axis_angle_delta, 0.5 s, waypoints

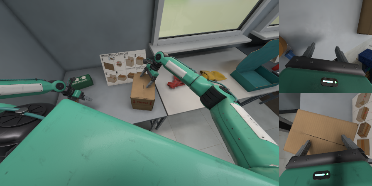R 584 162 1014, -36 40 -84, 74 67 0, 110. L 307 527 950, 24 -31 -92, 5 -94 33, 70. Base. Camera 119 28 1565, 52 20 -83, 36 -93 0

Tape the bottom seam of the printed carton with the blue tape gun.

right position: 0.0 -0.1 -0.7; rotation: 0.01 -1.00 -0.05 0.5; gripper: 10.9
left position: -7.8 11.0 -3.5; rotation: 0.31 0.46 0.83 34.0
base: 0.0 0.0 0.0
